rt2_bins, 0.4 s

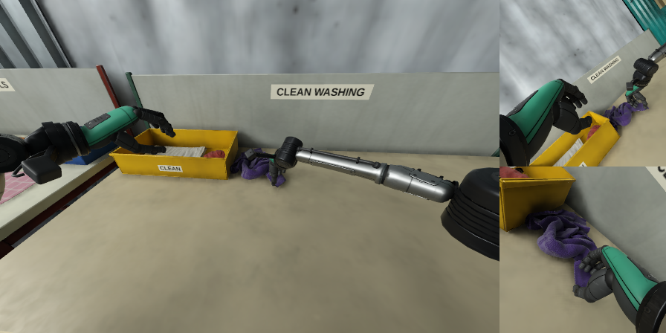R 679 -24 852, 9 5 -99, 100 4 9, 36, tips 14 21 124, 21 72 125, 4 73 125, -12 73 121, -28 75 109. L 513 247 1082, 59 -41 -69, -58 39 -72, 27, tips 15 -26 124, 21 -67 126, 4 -67 126, -12 -68 122, -28 -70 109. Base. Head 6 24. Camera 177 9 1254, 81 9 -57, 10 -100 -2

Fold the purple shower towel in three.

0 122 125 125 127 129 108 159 128 128 128 128 128 128 128 128 128 128 128 128 128 128 128 128 128 128 128 128 128 185 128 128 128 128 128 128 128 128 128 128 128 128 128 128 128 128 128 128 128 128
